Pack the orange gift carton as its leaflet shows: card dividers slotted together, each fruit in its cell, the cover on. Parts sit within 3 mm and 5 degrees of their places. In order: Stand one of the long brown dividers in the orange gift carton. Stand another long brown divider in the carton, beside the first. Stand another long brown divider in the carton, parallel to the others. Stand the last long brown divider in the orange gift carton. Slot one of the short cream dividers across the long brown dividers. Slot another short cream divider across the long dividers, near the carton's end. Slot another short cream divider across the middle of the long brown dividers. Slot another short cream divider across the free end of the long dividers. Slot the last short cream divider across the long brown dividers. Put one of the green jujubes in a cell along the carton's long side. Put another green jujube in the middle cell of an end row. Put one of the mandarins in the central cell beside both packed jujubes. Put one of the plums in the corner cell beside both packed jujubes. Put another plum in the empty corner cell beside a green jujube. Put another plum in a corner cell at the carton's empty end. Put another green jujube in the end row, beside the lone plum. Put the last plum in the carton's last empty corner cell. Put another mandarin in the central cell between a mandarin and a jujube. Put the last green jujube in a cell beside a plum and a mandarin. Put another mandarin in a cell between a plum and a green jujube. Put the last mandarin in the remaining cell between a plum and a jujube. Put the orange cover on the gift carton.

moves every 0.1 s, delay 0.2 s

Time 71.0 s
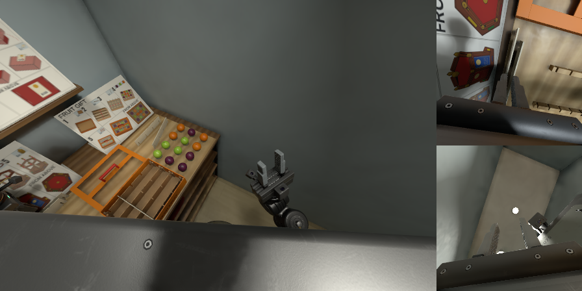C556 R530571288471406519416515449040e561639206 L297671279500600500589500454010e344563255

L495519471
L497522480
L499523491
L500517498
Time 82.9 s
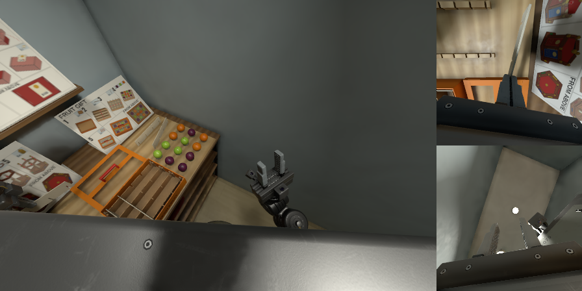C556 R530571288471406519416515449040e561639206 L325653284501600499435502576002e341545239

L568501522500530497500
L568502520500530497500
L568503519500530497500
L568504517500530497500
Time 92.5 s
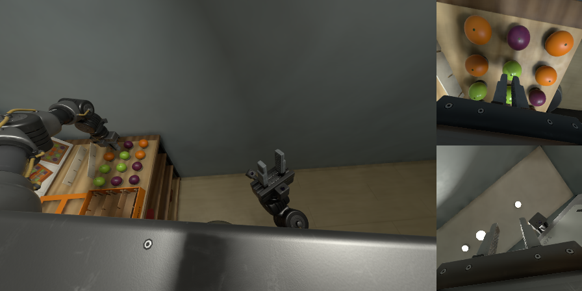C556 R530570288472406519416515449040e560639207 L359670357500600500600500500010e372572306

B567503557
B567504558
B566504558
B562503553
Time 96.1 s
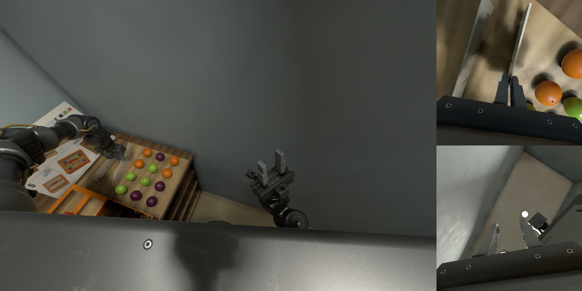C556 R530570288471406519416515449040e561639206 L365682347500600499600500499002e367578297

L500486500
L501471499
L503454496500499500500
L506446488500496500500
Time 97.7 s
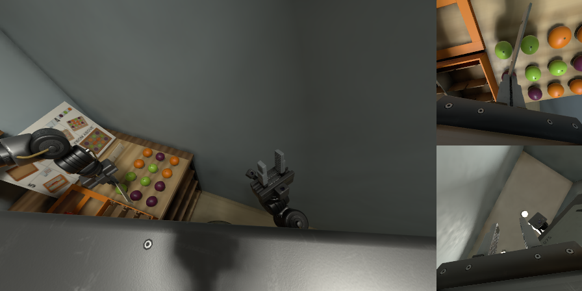C556 R530570288471406519416515449040e561639206 L387659300505600498561499580002e345561263

L522503455498481498500
L517503466499490499500
L509503481
L503501493
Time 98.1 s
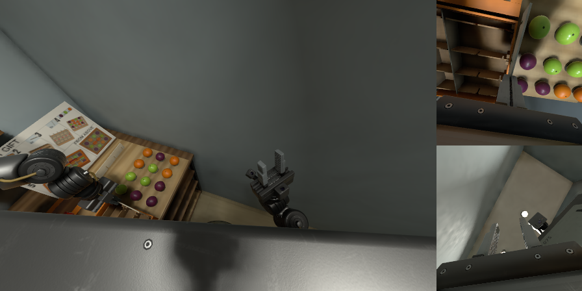C556 R530570288471406519416515449040e561639206 L396660281508600497533500594002e343560258

hold
hold
hold
L499506500
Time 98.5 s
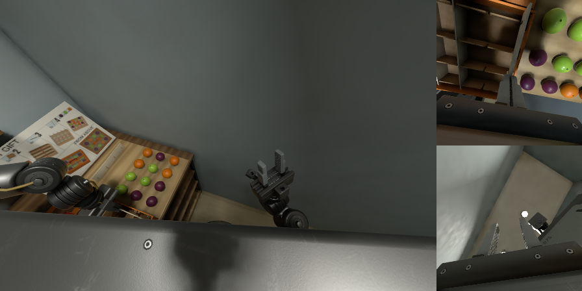C556 R530570288471406519416515449040e561639206 L397660278508600497532500595002e344560257

L499512501
L499514501
L499510501
L497506500
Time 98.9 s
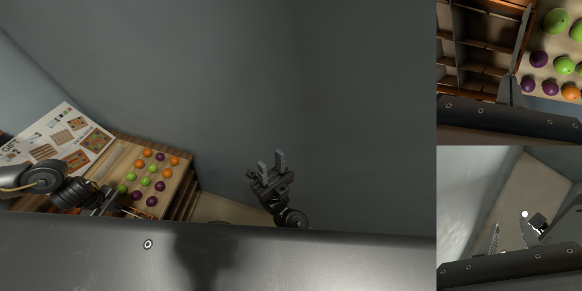C556 R530570288471406519416515449040e561639206 L397664278508600497532500595002e344562258

L496504501
L498505500501499503500e503503507
L501508500502499506500
L502512500502500507500
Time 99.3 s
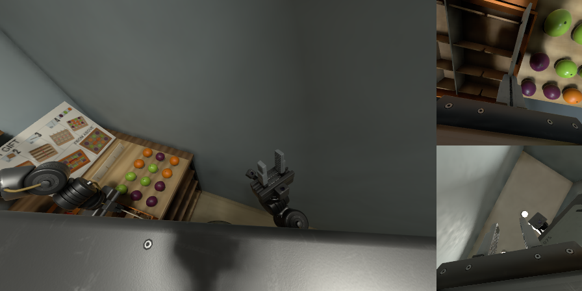C556 R530570288471406519416515449040e561639206 L396666278507600498532500595002e344563258

L502515500
L501521499
L500527499
L500529499
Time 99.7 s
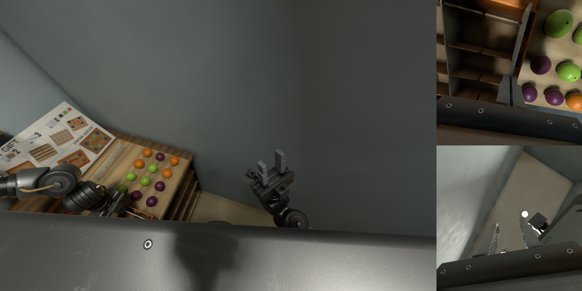C556 R530570288471406519416515449040e561639206 L397672278501600499532501595002e346568262

L501526500
L500516500
L500507500
hold
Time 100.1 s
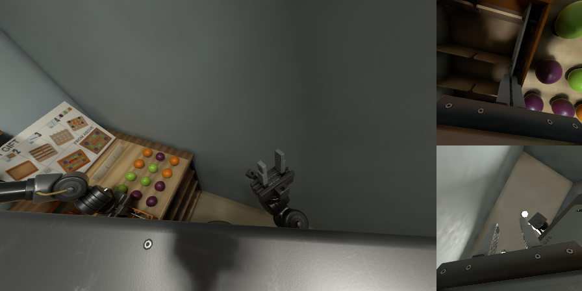C556 R530570288471406519416515449040e561639206 L397682278501600499532501595002e348573264

hold
L500501500500500501500
hold
hold
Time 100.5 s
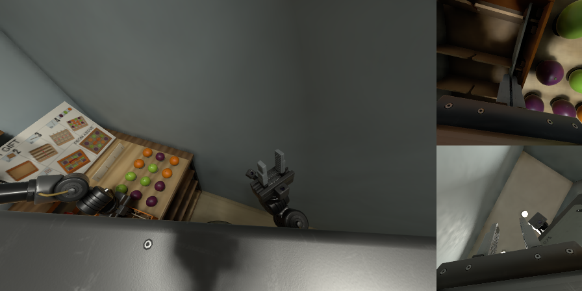C556 R530570288471406519416515449040e561639206 L397682278501600499532500595002e348573264

hold
L500500500500500500500
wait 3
L500500500500500500510
L500500500500500500508
hold
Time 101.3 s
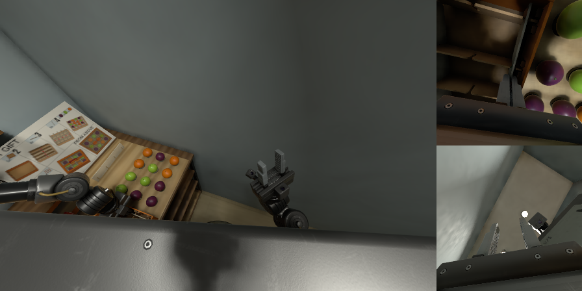C556 R530570288471406519416515449040e561639206 L397681278501600499532501595004e348573264

hold
L500494500
L500482500
L496470504500497501500
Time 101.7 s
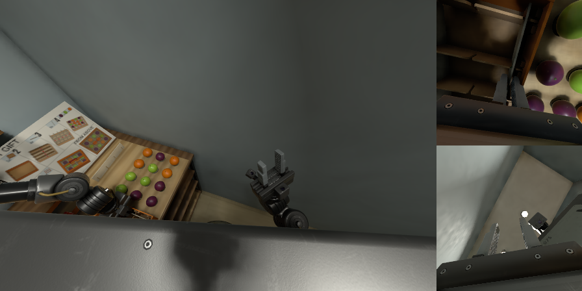C556 R530570288471406519416515449040e561639206 L397681278501600499532501595010e348573264

L486464515500490501500
L476468525500482500500
L470480532500475500500
L468492533500471500500
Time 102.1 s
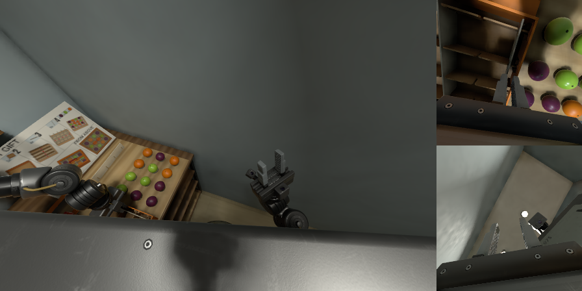C556 R530570288472406519416515449040e560639206 L392669283500600500521500598010e345565261

L468498533500469500500
L468500533500469500500
L468500533500469501500
L468500533500468501500
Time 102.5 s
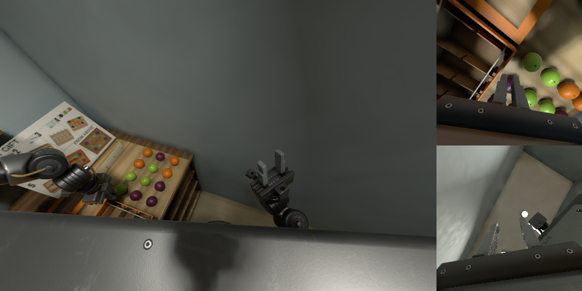C556 R530570288471406519416515449040e561639206 L380667295501600500481501598010e344561260

L469500533500469501500
L468500533500469500500
L468500533500469500500
L468500533500469501500
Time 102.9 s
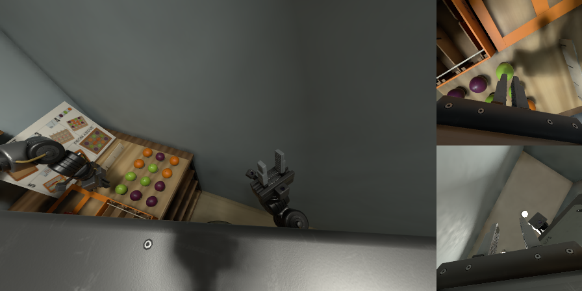C556 R530570288471406519416515449040e561639206 L367667308500600499442501582010e345562264

L468500533500469501500
L468501534500470501500e509506522
L466502535500470501500
L468504535500474501500
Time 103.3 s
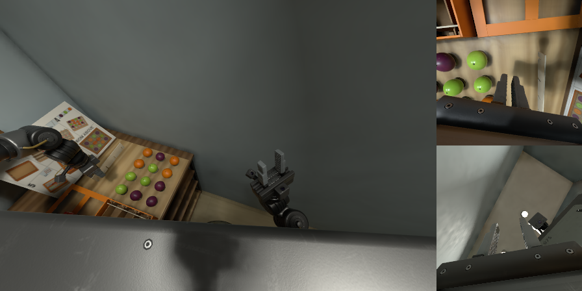C556 R530570288471406519416515449040e561639206 L355667321501600499414501551010e348565271

L473509528500483501500
L481511520501492501500
L490508510
hold
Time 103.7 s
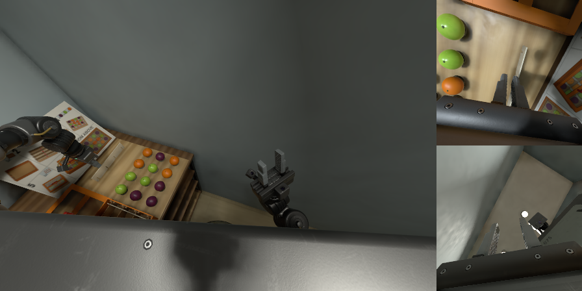C556 R530570288471406519416515449040e561639206 L344670332500600499404501527010e354569281

L500500499500500500500
hold
hold
L500505512
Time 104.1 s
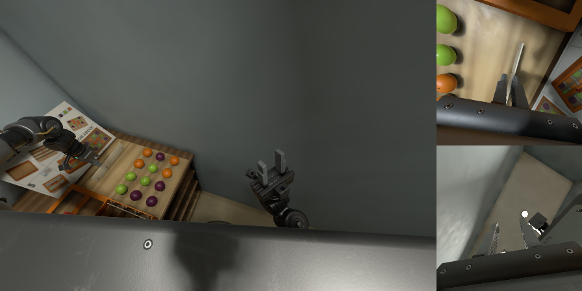C556 R530570288471406519416515449040e560639206 L343670333500600500404500526010e354570282

L500510524
L501517532
L500520530
L500522519
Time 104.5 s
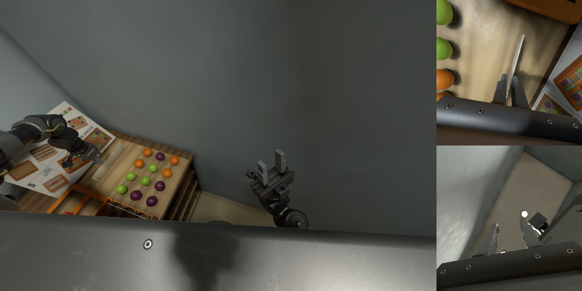C556 R530570288471406519416515449040e561639206 L343675342501600499404501527010e361574291

L500521508
L499515500
hold
hold
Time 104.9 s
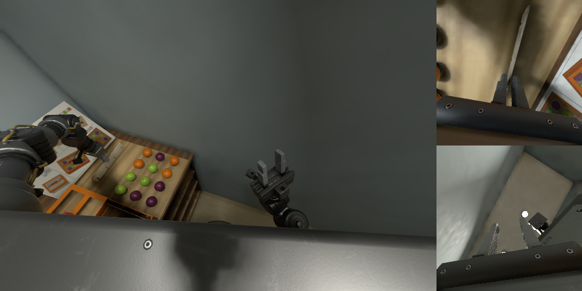C556 R530570288471406519416515449040e560639206 L343682345501600499404501527010e372582300

hold
hold
L500500500500500500490
hold
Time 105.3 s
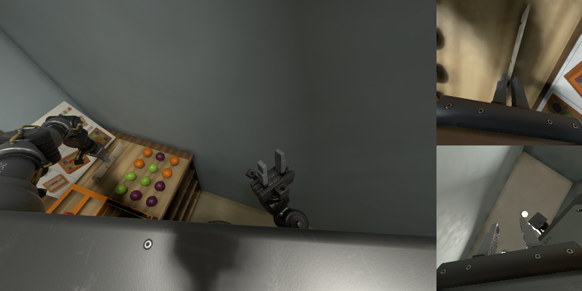C556 R530570288471406519416515449040e561639206 L343682345500600500404500527010e372582301

hold
hold
L501492500
L501479500
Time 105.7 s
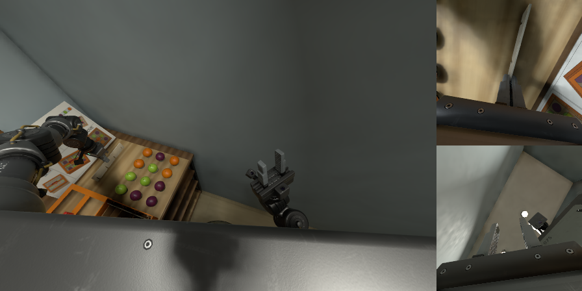C556 R530570288471406519416515449040e561639206 L343682345500600500404500527002e373582301

L501462497
L504448493500501500500
L510448481500507500500
L520461465500516499500e462468454
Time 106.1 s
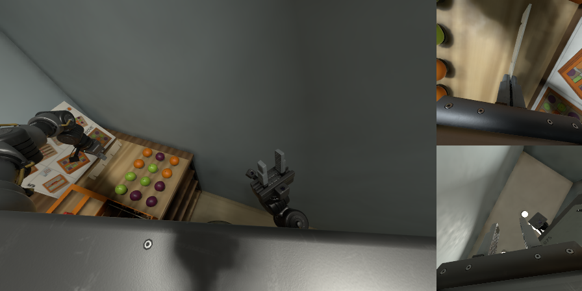C556 R530570288471406519416515449040e561639206 L344670344500600500404500527002e362573293

L527479453499524498500
L530491449499528497500
L529498449499530497500
L528500451499531497500
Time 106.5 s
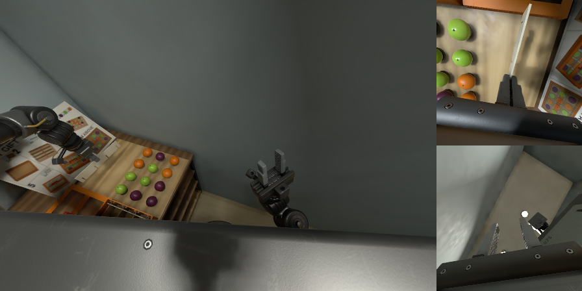C556 R530570288471406519416515449040e561639206 L352659329500600500414500552002e349563275

L528501452499531497500
L529501451500531497500
L529501451500531498500
L529500451500531498500
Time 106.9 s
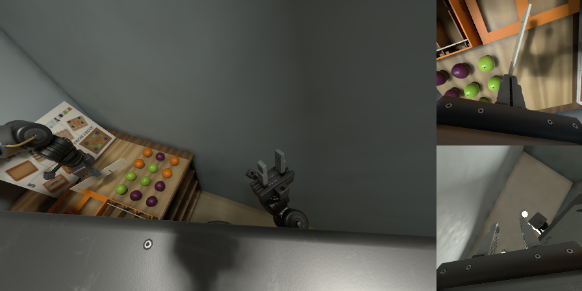C556 R530570288471406519416515449040e561639206 L363659311503600499442502582002e344558262

L528500452500531497500
L527500452500531497500
L527500452501531497500
L528500452501531498500
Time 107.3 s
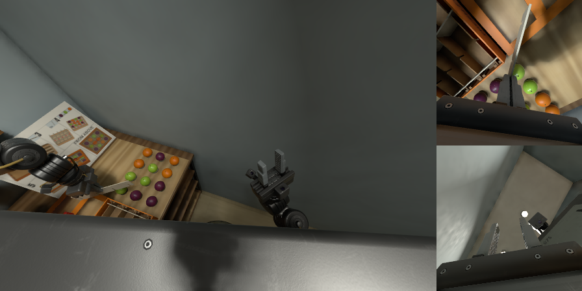C556 R530570288471406519416515449040e561639206 L375659290505600498486503599002e342554252

L529500451501529498500
L530500450501527498500
L527501453501522498500
L522503462501513498500
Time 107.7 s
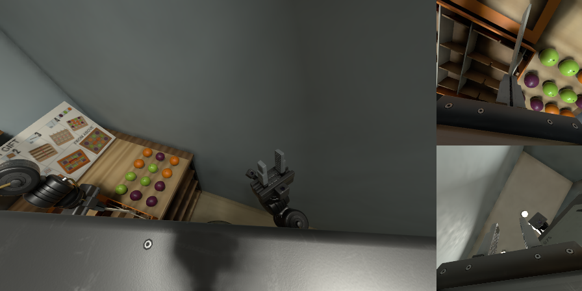C556 R530570288471406519416515449040e561639206 L385659273506600497520501598002e341551246

L514503475500505499500
L507502488
hold
hold
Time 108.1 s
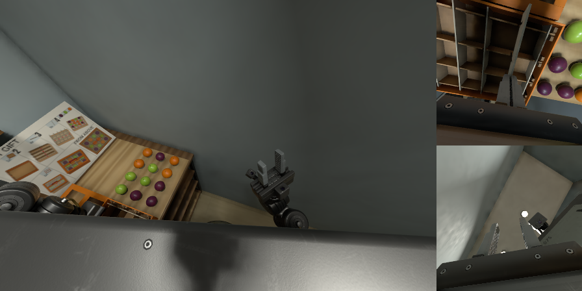C556 R530570288471406519416515449040e561639206 L391660262507600497532500595002e341551245

hold
L500506500
L500511500
L500513500
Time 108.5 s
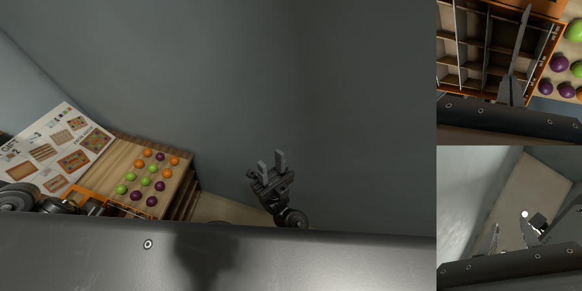C556 R530570288471406519416515449040e560639206 L391661262507600497532501595002e341551245

L500510501
L498506501
L497504501
L498505500501500503500
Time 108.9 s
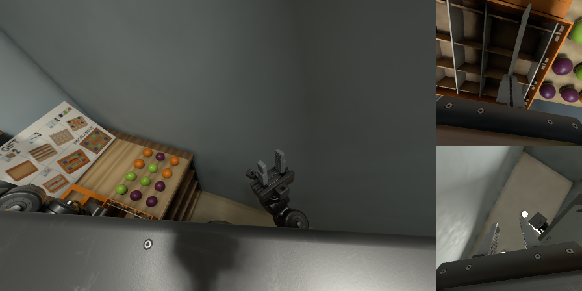C556 R530570288471406519416515449040e561639206 L391665262507600497532501595002e341554247

L501508500502500506500
L502511500502500506500
L501515499502500504500
L501521499
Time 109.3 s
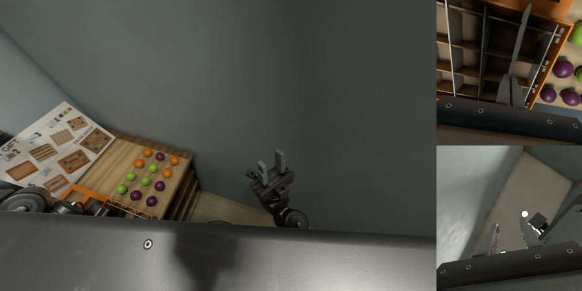C556 R530570288472406519416515449040e560639206 L391668262502600499532501595002e342557249

L501527499
L501529500e505519513
L500526500
L500516501
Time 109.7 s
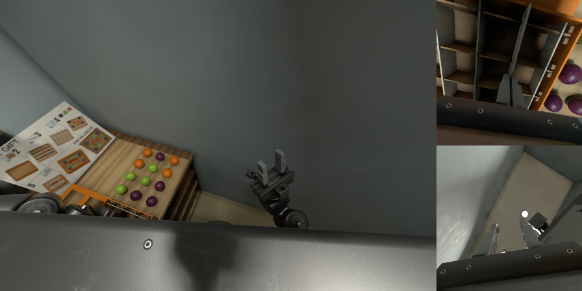C556 R530570288471406519416515449040e561639206 L391677262500600500532500595002e343564253

L500507499
hold
hold
hold
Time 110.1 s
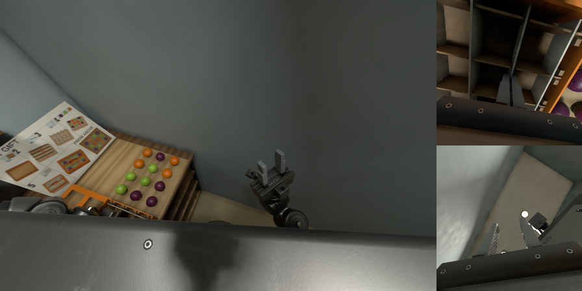C556 R530570288471406519416515449040e561639206 L391681262500600500532500595002e344566255

L500500500
hold
hold
hold
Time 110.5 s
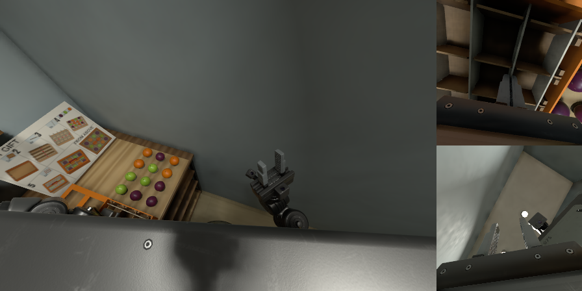C556 R530570288471406519416515449040e561639206 L391681262500600500532500595002e344566255

L500500500500500500510
L500500500500500500508
hold
hold
L500495500
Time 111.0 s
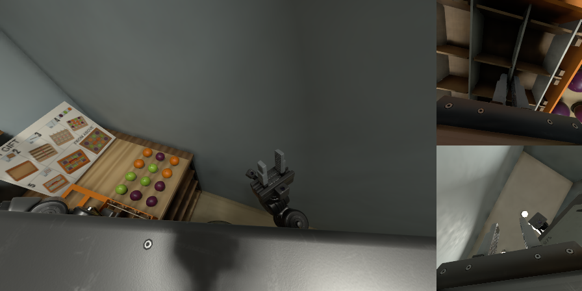C556 R530570288471406519416515449040e561639206 L391681262500600500532500595012e344566255

L501483500
L500470505500502500500
L498462517500505500500
L495465533500511500500
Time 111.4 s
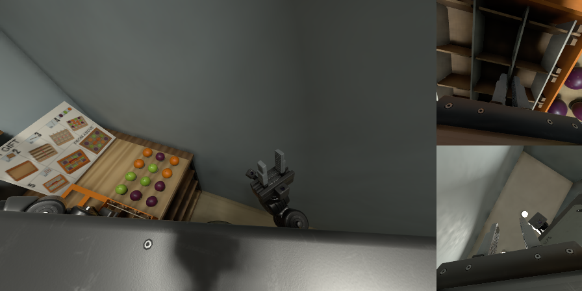C556 R530570288471406519416515449040e561639206 L391674263500600500533500594010e343563253

L493478549500518500500
L490491561499524500500
L490499566499527500500
L490501566500527500500
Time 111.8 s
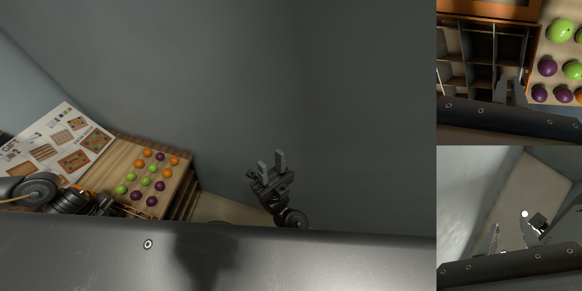C556 R530570288472406519416515449040e560639206 L388666279500600500552500585010e343560256

L490501566500527500500
L490501564500526501500e513509537
L491503563500524501500
L492506557501520500500
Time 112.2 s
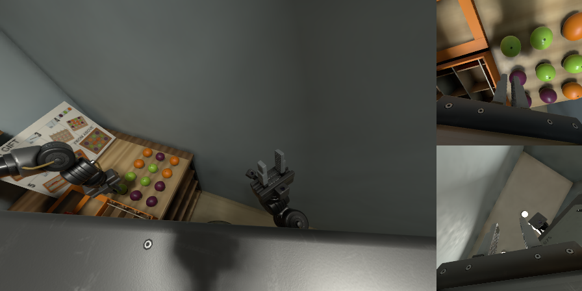C556 R530570288471406519416515449040e561639206 L384667307500600499581500558010e347564269

L494511544500513500500
L496512527501507500500
L498508512
hold
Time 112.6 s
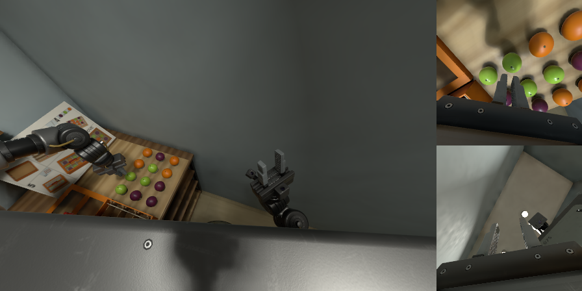C556 R530570288471406519416515449040e561639205 L382670322501600499590500544010e353568280

hold
hold
L500500500500500501540
L500500500500500500540
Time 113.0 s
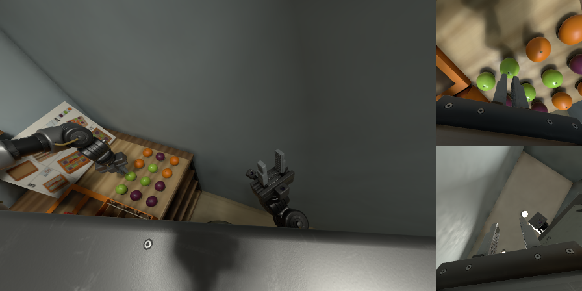C556 R530570288471406519416515449040e561639206 L382671323500600500590500544010e353568280

L500500500500500500540
L500500500500499500536
hold
L501500500500500500500
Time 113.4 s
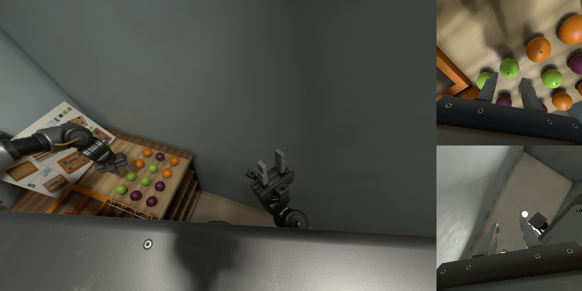C556 R530570288471406519416515449040e561639206 L382671323500600500590500544057e353568280

hold
L500507500
L500517500
L500525499
L500527500500499501500
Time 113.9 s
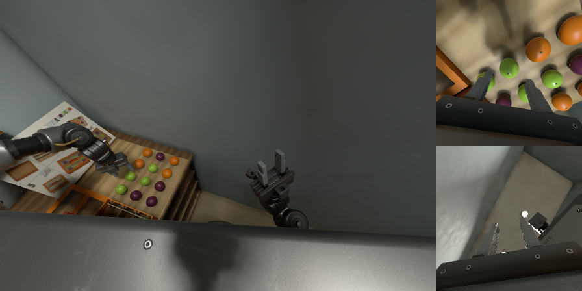C556 R530570288471406519416515449040e561639206 L382672323500600500590500544064e354570281

L500525500
L500521500
L500513500
L500506499
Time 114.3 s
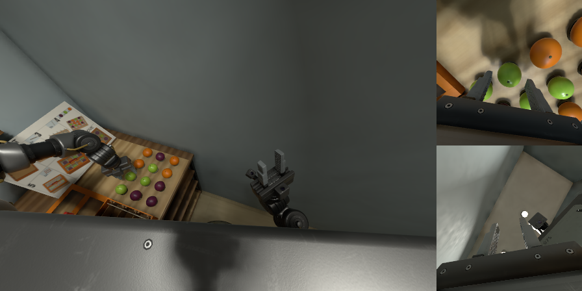C556 R530570288471406519416515449040e561639206 L382682323499600500589501545064e356575283

hold
hold
hold
L500499501500500500479
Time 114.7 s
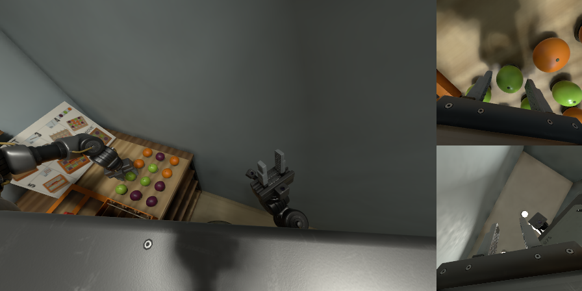C556 R530570288471406519416515449040e561639206 L382685323499600500589501545064e357576283

hold
hold
hold
hold
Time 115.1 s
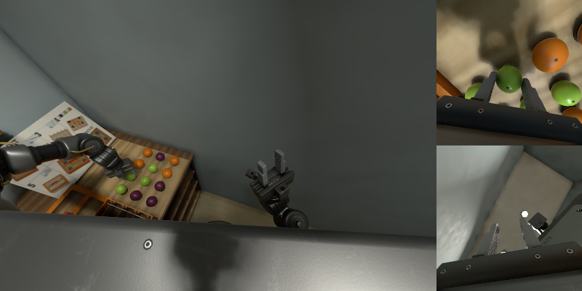C556 R530570288471406519416515449040e561639206 L382685323499600500589501545048e357576283

L500500500500500500494
L500495500
L500481500
L500465496
L499452487
L497453473
